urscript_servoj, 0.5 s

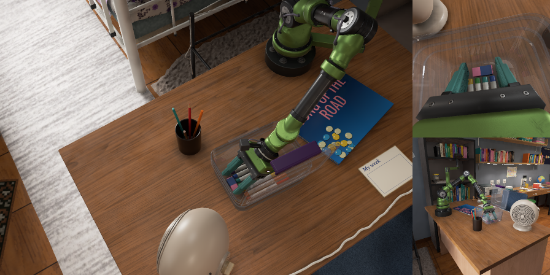R joints -37 53 -44 105 -50 12 -74, 521 -95 30, 48 -56 -68, -76 -65 0, 56. Camera 1067 -18 1172, -50 -14 -85, -23 97 -2
servoj([-0.6544, 0.9238, -0.7722, 1.8399, -0.8791, 0.2078, -1.2864])
rq_move(103)

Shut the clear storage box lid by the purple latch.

servoj([-0.6538, 0.5910, -0.6955, 1.8682, -0.9322, 0.4970, -1.5845])
